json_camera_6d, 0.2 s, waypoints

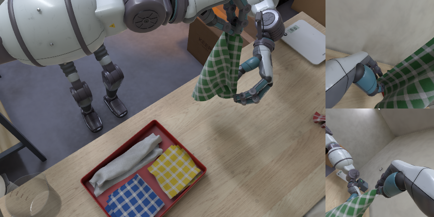R 167 -197 676, 59 41 70, 73 -64 -24, 0, tips 19 52 154, 30 62 155, 7 62 154. L 224 -53 875, -79 60 13, -50 -75 44, 22, tips 21 -37 153, 30 -79 154, 6 -80 154. Base. Camera 1790, 0 -50 -87
{"right": {"position": [0.167, -0.197, 0.676], "rotation": [-0.349, -0.650, 0.675, 0.727, -0.642, -0.243], "gripper": 0.000, "thumb": [0.019, 0.052, 0.154], "index": [0.030, 0.062, 0.155], "middle": [0.007, 0.062, 0.154]}, "left": {"position": [0.224, -0.053, 0.875], "rotation": [-0.359, -0.278, -0.891, -0.501, -0.748, 0.435], "gripper": 0.022, "thumb": [0.021, -0.037, 0.153], "index": [0.030, -0.079, 0.154], "middle": [0.006, -0.080, 0.154]}, "base": [0.000, 0.000, 0.000]}

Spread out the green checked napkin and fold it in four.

{"right": {"position": [0.167, -0.197, 0.676], "rotation": [-0.349, -0.650, 0.675, 0.727, -0.642, -0.243], "gripper": 0.000, "thumb": [0.026, 0.087, 0.137], "index": [0.028, 0.039, 0.144], "middle": [0.007, 0.053, 0.149]}, "left": {"position": [0.224, -0.053, 0.875], "rotation": [-0.359, -0.278, -0.891, -0.501, -0.748, 0.435], "gripper": 0.016, "thumb": [0.021, -0.040, 0.153], "index": [0.030, -0.075, 0.154], "middle": [0.006, -0.076, 0.154]}, "base": [0.000, 0.000, 0.000]}
